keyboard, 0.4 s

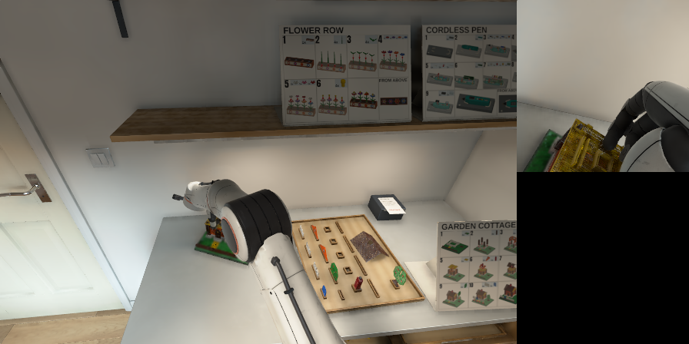R -159 732 752, 2 100 6, 37 -6 93, 19, tips 24 38 154, 24 93 157, 9 63 100, -14 58 88, -31 56 81. Base. Camera 823, 0 54 84, 100 0 0

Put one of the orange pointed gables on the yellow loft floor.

> d1 r27 x2 middle -1 -2 3 ring 0 2 4 little 1 0 2
